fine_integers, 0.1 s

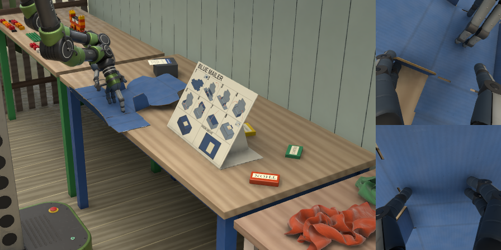R 442 -41 19, 14 1 -99, -1 100 1, 95, tips 0 -57 145, 12 56 145, -12 55 147. L 480 111 57, 16 -69 -71, -96 -28 5, 126, tips 0 75 145, 12 -79 145, -12 -75 146. Base. Camera -486 -2206 995, 47 78 -42, 86 -51 0
44244,-4132,1906,-207,30059,169,9490,0,-5674,14537,1152,5585,14514,-1152,5467,14706,48017,11105,5694,20343,-14883,7916,12610,0,7473,14508,1152,-7897,14455,-1151,-7481,14625,0,0,0

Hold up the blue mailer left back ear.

44055,-4335,949,-338,30023,50,9374,0,-5516,14570,1151,5488,14692,-1151,5506,14701,45451,9907,6989,21412,-13932,8613,12032,0,7479,14503,1151,-7245,14661,-1151,-7344,14674,-6,-1,0
